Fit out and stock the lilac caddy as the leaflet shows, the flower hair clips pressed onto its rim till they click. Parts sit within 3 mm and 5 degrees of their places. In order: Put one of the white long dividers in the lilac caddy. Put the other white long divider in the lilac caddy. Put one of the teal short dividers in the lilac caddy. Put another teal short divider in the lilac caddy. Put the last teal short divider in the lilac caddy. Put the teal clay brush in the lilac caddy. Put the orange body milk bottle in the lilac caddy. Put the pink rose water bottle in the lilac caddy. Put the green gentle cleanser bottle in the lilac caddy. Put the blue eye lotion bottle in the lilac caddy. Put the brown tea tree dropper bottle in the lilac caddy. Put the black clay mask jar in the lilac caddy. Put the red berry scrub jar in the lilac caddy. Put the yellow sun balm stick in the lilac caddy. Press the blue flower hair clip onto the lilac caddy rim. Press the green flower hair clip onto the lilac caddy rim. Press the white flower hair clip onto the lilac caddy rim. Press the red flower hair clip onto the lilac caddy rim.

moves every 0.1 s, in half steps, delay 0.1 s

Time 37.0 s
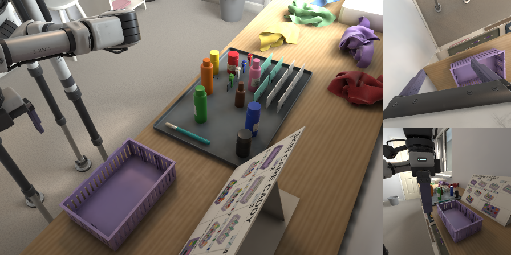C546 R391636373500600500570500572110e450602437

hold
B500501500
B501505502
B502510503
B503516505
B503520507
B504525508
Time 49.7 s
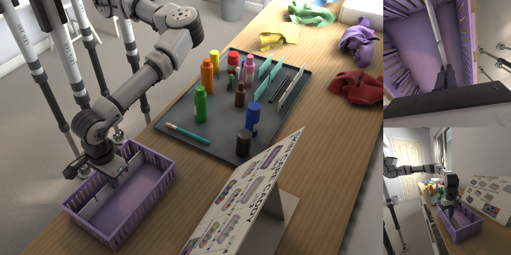C546 R436685374500600500418500557003e491609444

hold
R498506501500500500517
hold
hold
hold
hold
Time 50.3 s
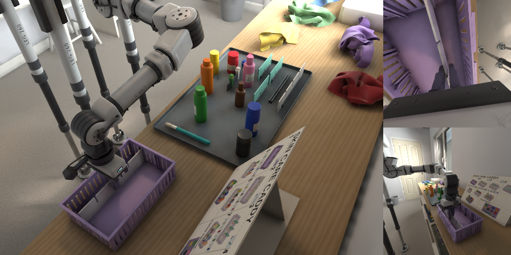C546 R436686375500600500418500557020e490609444

hold
R502490499
R502476499
R500458500
R501442502
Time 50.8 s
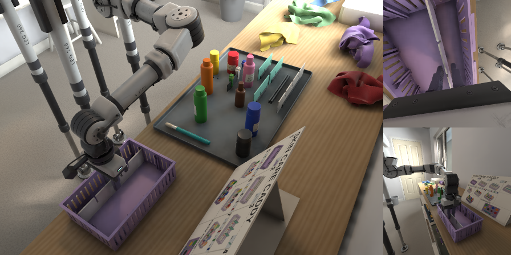C546 R436682374500600500418500557020e491607444

R514436509
R537440523
R566454542
R590468558e564482577
R606480566e570492592
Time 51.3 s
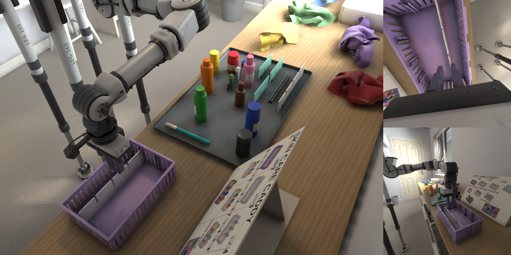C546 R445668381500600500418500557020e500599456

R610490570
R610494570
R611496572
R611498572
R611500572
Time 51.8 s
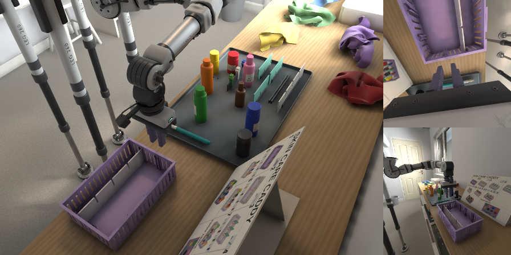C546 R474666399500600500418500558020e515598483

R612500569
R612498569
R610498570
R611498572
R611498572500498500500
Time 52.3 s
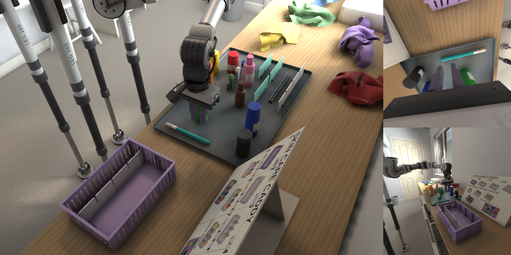C546 R503665418500600500418500558020e519598509

R612498569
R612498569
R612498569502500499500
R611498572
R611498572
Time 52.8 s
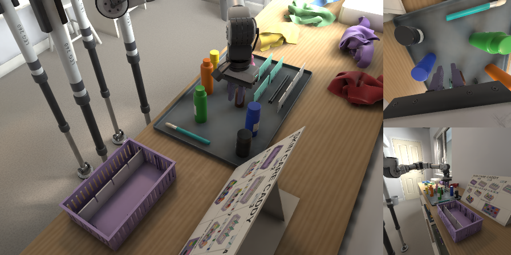C546 R532665437499600500418500557020e518599527

R611500572
R612500569
R612500569
R613502571502498499500
R608510569
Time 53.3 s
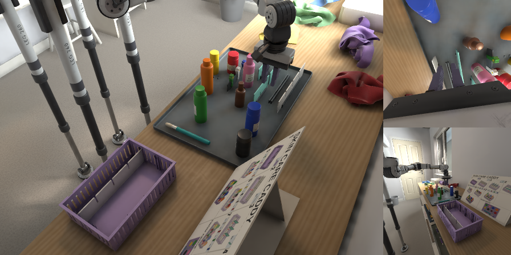C546 R561665455499600500418499557020e517602534

R603518565
R582526551
R551536532
R523534513
R508518502
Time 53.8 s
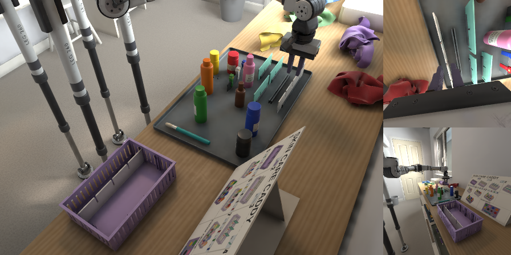C546 R581671469499600501417499556020e518607532

hold
R499500498
hold
hold
R500522500
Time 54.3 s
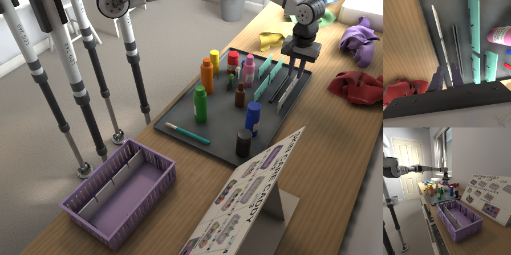C546 R581672469499600501417499556020e518607532

R497544499
R497550499
R500538500
R500532500
R500532500
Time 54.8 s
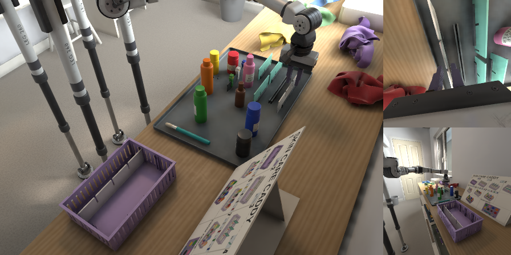C546 R581682469499600501417499556020e518613532

R500522500
R500510500
hold
hold
R500500500500500500480
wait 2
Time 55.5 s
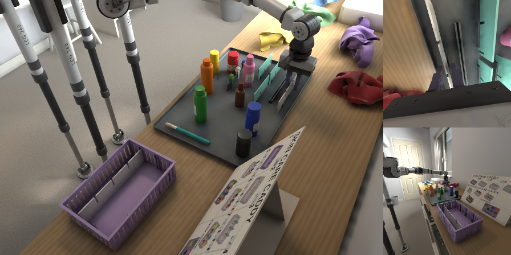C546 R581685469500600501417499556020e518614532

hold
hold
hold
R500498500
R500488500
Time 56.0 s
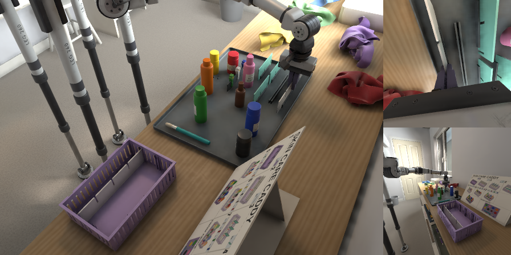C546 R581685469500600501417499556003e518614532

R500476500
R500462500
R497446499
R491416491
R479392482
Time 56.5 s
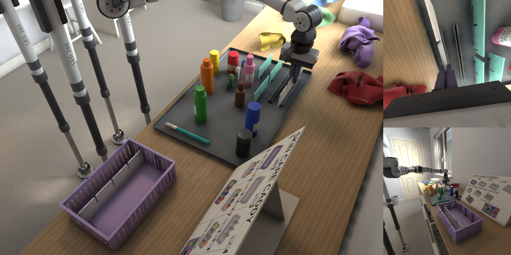C546 R580673468500600501417499556003e518608533

R454392466
R430408449
R409434433
R400458424
R393480419
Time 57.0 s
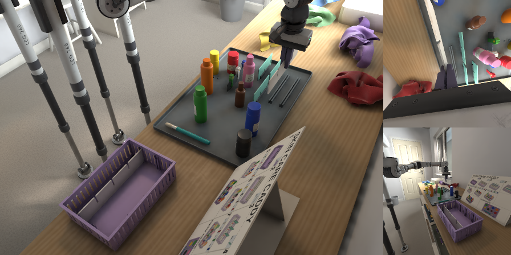C546 R562652454500600501417500556003e516595531

R392492417498500501500e505496472
R391498416e506498465
R390502418
R390502418
R390500418
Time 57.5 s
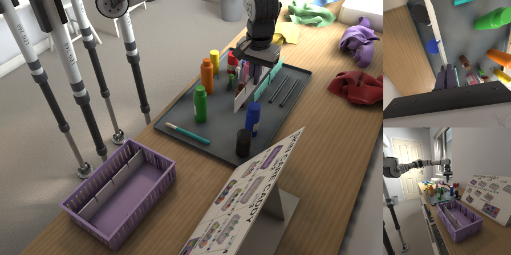C546 R534651433500600501417500556003e518593521

R392500417
R392502417498502501500
R392502417
R391502420
R393500419
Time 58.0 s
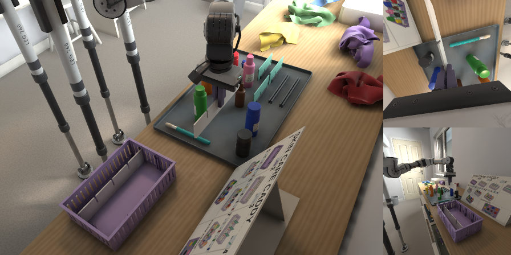C546 R506652411500600500418500557003e517591500

R392500417
R392502417
R390502418
R392502417
R392502417500502500500
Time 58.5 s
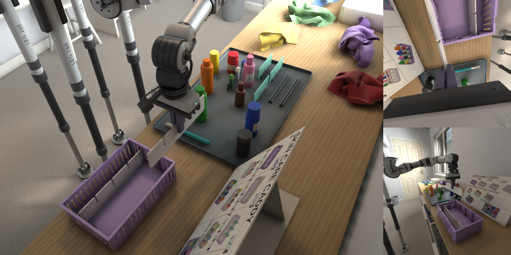C546 R478652389500600500418500557003e509590474

R393508419
R394514421
R400528424
R412540434
R442550456
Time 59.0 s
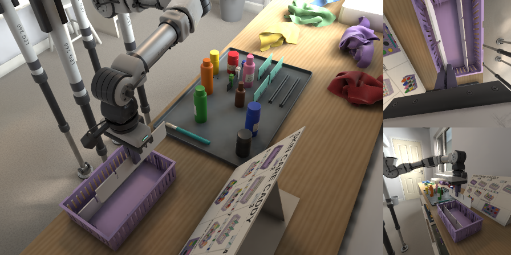C546 R452658369500600501418499557003e493594449

R473548478
R494532492
hold
hold
R501500502
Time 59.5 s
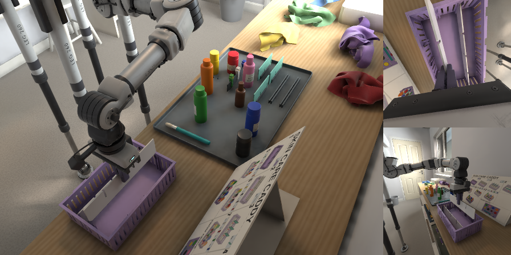C546 R448664366500600500418500558003e490598445

hold
R499508503
R498516501
R498532501
R500544500
R500550500
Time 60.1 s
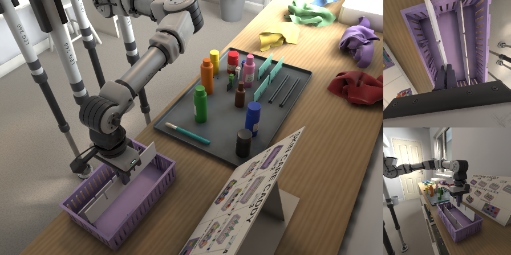C546 R448671366500600501418500557003e490601445

R500550500
R498552501
R500550500
R500542500
R500530500
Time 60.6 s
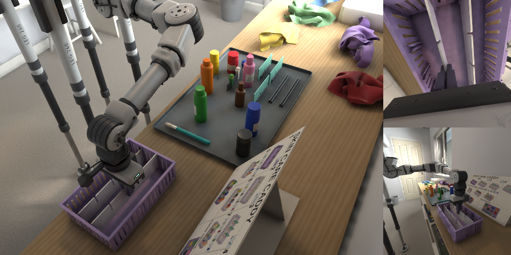C546 R448683366500600501418500557003e490608444

R500516500
hold
hold
R500504500500500500517
hold
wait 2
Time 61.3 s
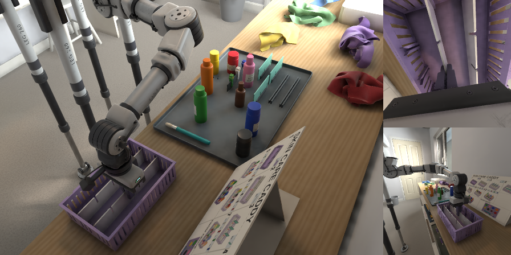C546 R448685366500600500418500557011e490609444

hold
hold
R500492500
R500478500
R500458500
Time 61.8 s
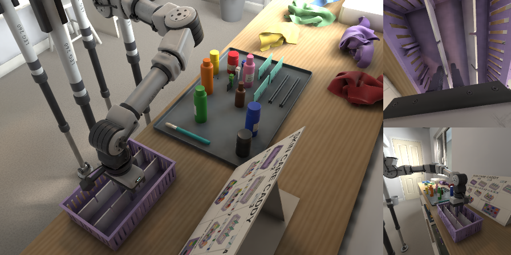C546 R448684366500600500418500557020e490608444

R501440502
R506418508
R517396518
R537392539
R557410565
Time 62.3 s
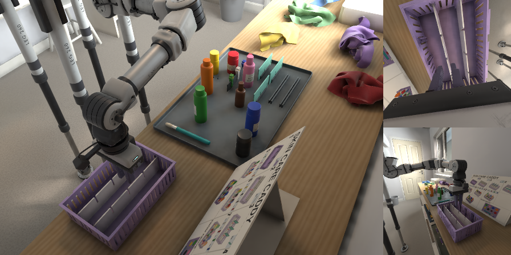C546 R451661370500600500418500558020e494596450

R575438585
R584462598
R589480602
R590492604
R590500604
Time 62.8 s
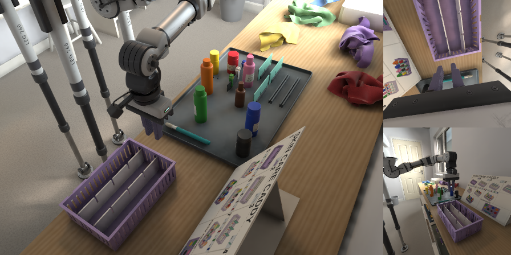C546 R472651395500600500418501558020e510588477

R590502604
R592502603
R592502603
R590504604501498502500
R590502604
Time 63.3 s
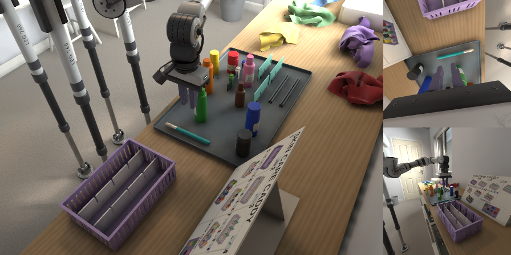C546 R495652422500600500418500557020e517589510

R590502604
R589502602
R589502602
R590502604
R590502604
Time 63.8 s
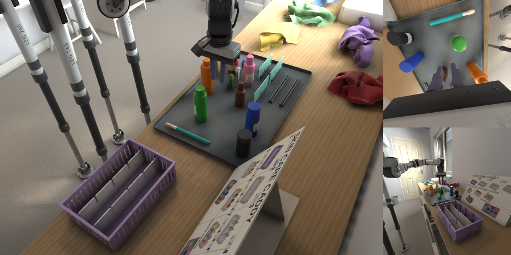C546 R519652449500600500418500557020e513592539

R591500601
R591500601
R591502601
R589504602
R589506602502498499500
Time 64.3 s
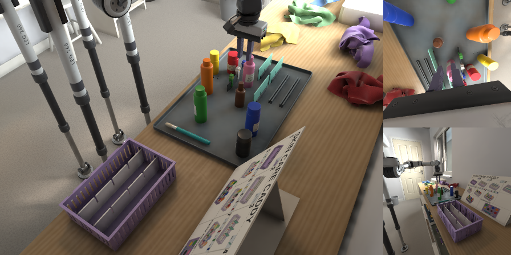C546 R542653476499600500418500557020e505595558

R589514602
R588524600
R580544589
R568568575
R546578552
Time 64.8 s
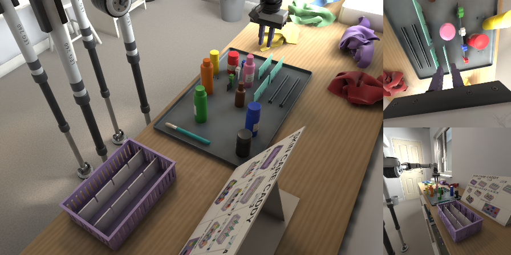C546 R562662500499600500417499556020e501602566

R523570526
R506548506
R500522500
R499506498
hold
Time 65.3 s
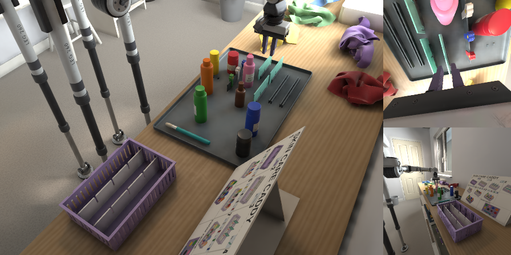C546 R565672504500600500417499556020e502607567

hold
hold
R503522501
R503544501
R503548501
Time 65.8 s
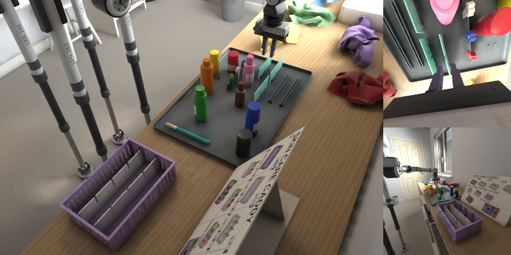C546 R566677504500600500417499556020e502610566

R500536500
R500532500
R500532500
R500524500
hold
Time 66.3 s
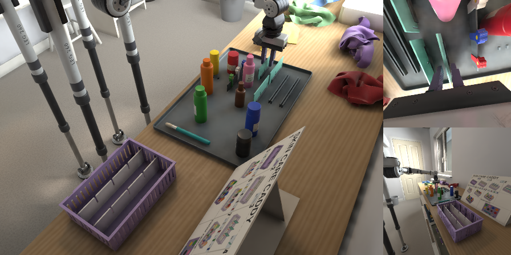C546 R566685504500600501417499556020e502614566

R500500500
hold
R500498500499500498480
R500500500
hold
hold
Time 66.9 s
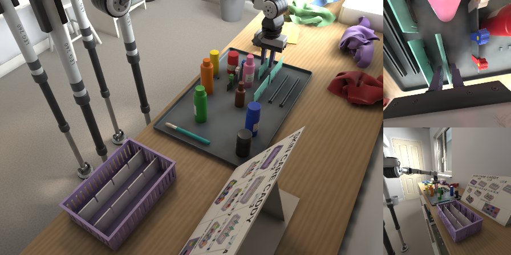C546 R566685504500600500417500556020e502614567

hold
hold
R500498500e502506499
R500488500
R500476500
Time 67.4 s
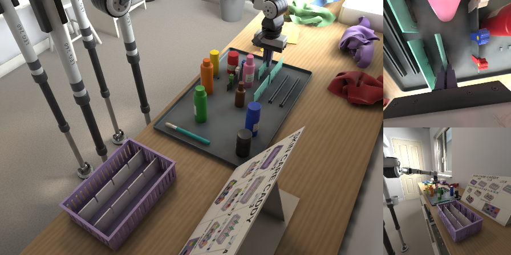C546 R566685504500600500417500556002e502614567

R501462502
R500446500
R500416500
R498388496
R487376484501498502500
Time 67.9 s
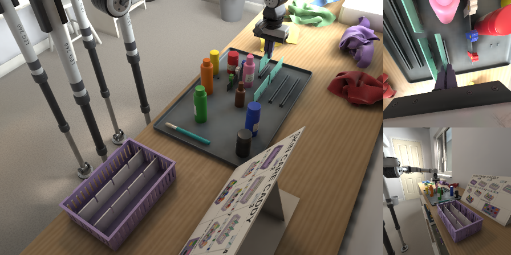C546 R566670504501600500417501556002e501605567

R472380469501494502500
R451400447500488500500
R433422427498480501500
R420452414499472503500
R413476406501468502500
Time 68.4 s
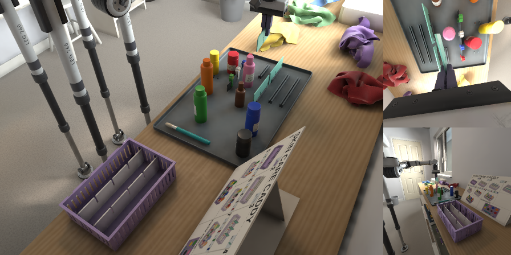C546 R554644491500600500412500547002e501591563

R409494402500466500500
R409502402498464501500
R409508402498462501500
R410510401498462501500
R409510402498462501500e536506431
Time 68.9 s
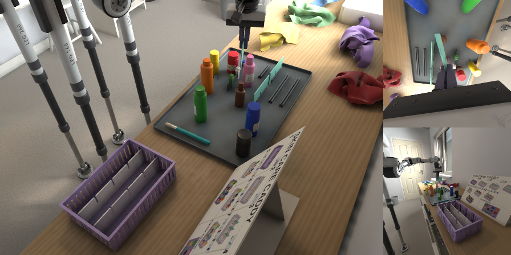C546 R531643466500600500401500516002e506584550

R409510403500462500500e538514423
R411510402500464500500
R409510402498464501500e524488405
R409508402498462501500e527510399
R409510402498462501500e523512390
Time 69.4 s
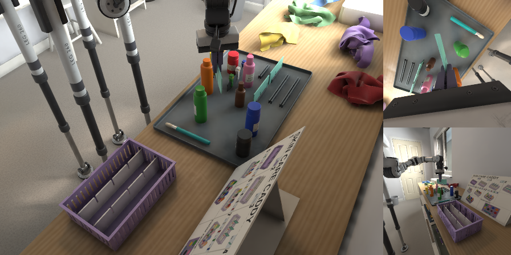C546 R508645440500600500401500483002e514585527

R411510402500464500500e510498383
R409510403500464500500e499492380
R409508402498462501500e498516378
R410508401498462501500e489516379
R411510402500462500500e475504377
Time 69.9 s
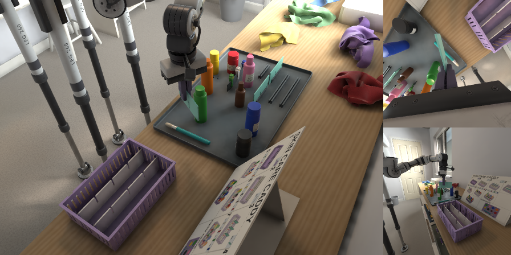C546 R484648414500600500412500452002e515587495

R411510402499464498500e462496379
R409510402497464499500
R411512402497464499500
R411516402498466501500
R412522404498472501500
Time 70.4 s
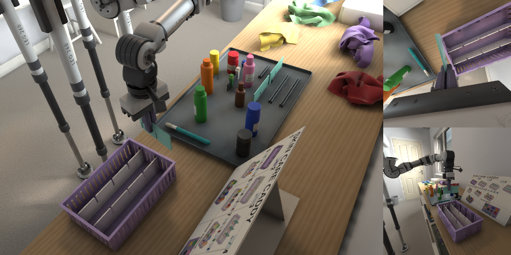C546 R461651388500600501433500426002e502587464

R419536412500482500500
R432548423499490498500
R455554449497494499500
R480550475
R496532493498500501500
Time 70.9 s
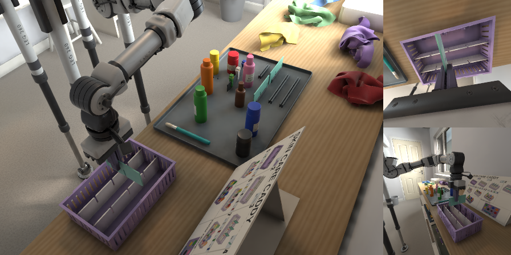C546 R444662370500600501443500418002e490594446

hold
hold
hold
R502508499
R500518500
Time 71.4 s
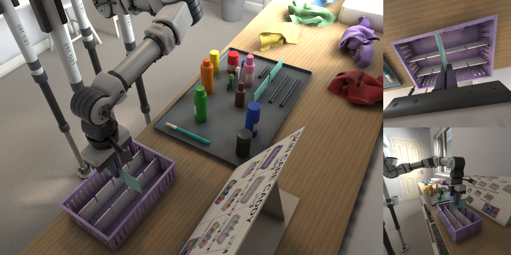C546 R444665369500600500443500418002e490595446

R500532500
R500544500
R500550500
R498552501
R500550500
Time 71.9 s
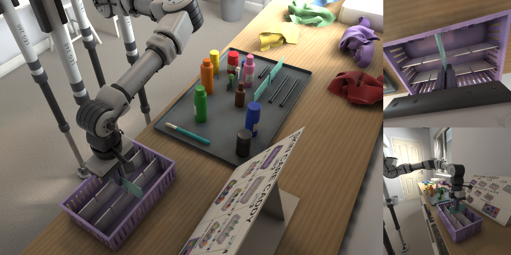C546 R444676369500600500442500418002e490600445

R498550501
R500542500
R500532500
R500518500
hold
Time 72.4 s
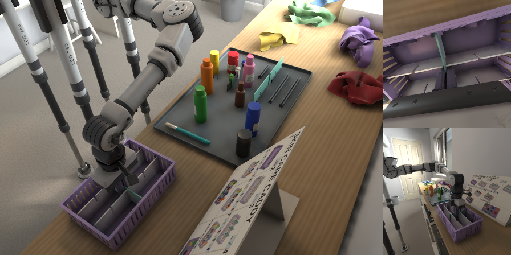C546 R444685369500600500443500418002e490605444

hold
R500506500500500500518
hold
hold
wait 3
R500490500
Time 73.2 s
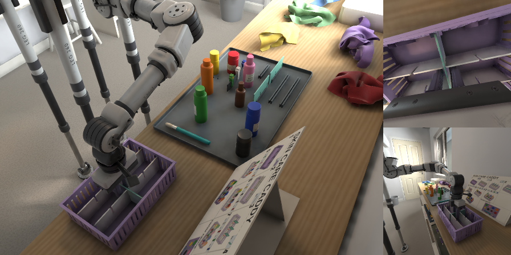C546 R444686369500600500443500418020e490605444

R502476499
R502458499
R501440502
R511428512500502500500
R530424530
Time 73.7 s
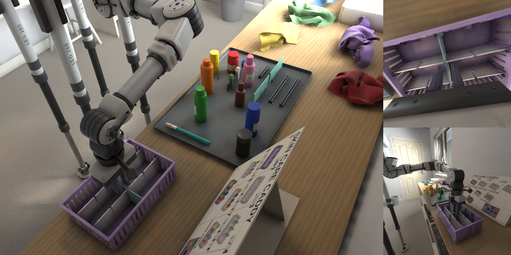C546 R444676369500600500442500418020e491599446

R555432552500508500500
R577448572500516500500
R592466587502524499500
R595480592503530501500
R596488594501534502500e562498612
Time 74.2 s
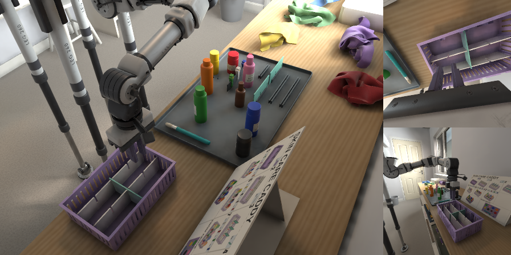C546 R461662386500600500432500427020e506590468

R598492593500536500500e555502616
R599494595502538499500e547506618
R598492593502538499500e536504617
R598494593503538501500
R598494593500536500500
